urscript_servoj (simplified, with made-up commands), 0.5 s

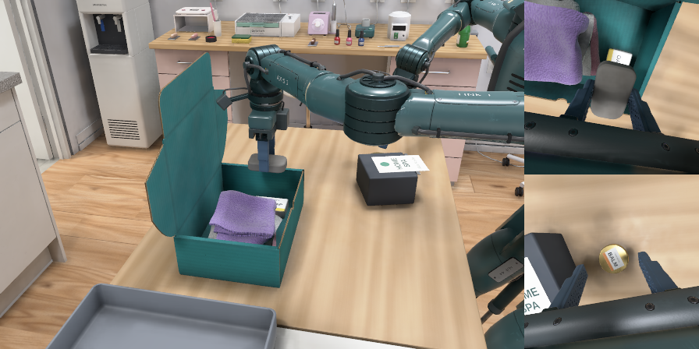R joints 100 80 -120 139 -116 64 -123, 333 -269 876, 26 9 -96, 14 -99 -5, 73. L joints 90 5 -90 55 89 -89 50, 571 21 942, 1 1 -100, 1 -100 -1, 47. Torso joints 380. Base. Camera 368 877 1411, 21 -84 -50, -97 -22 -3
right: servoj([1.7412, 1.3930, -2.0986, 2.4329, -2.0325, 1.1198, -2.1436])
right: rq_move(87)
left: servoj([1.5650, 0.0878, -1.5782, 0.9599, 1.5603, -1.5597, 0.8794])
left: rq_move(145)
set_torso([0.380])
set_base([0.000, 0.000, 0.0000])

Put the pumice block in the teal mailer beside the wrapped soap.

right: servoj([1.7082, 1.3810, -2.1120, 2.4187, -2.0733, 1.0912, -2.1285])
left: servoj([1.5267, 0.0839, -1.5877, 0.9545, 1.5362, -1.5273, 0.8788])
left: rq_move(154)
set_base([0.000, 0.000, -0.0002])
